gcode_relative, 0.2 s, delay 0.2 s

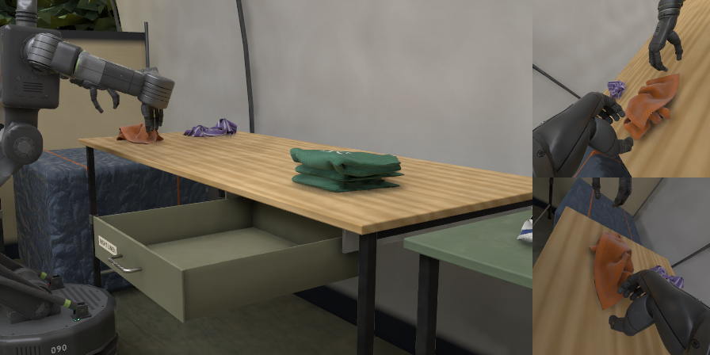R 448 43 840, 2 3 -100, 44 90 4, 44, tips 15 18 124, 21 77 126, 4 77 125, -13 78 121, -27 80 109. L 385 313 908, 27 -12 -96, -84 46 -29, 41, tips 15 -19 124, 21 -75 125, 4 -75 125, -13 -75 122, -27 -78 109. Base. Camera -415 -2104 1062, 53 83 -18, 84 -54 0

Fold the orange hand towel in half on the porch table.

T1 G91 G1 X0.7 Y1.4 Z-2.7 A0.7 B-0.4 C-1.3 S44.9
T2 G91 G1 X-0.9 Y-5.4 Z-8.3 A-2.0 B-3.6 C3.0 S40.7
T2 M100 (thumb) 0.2 -1.2 0.0
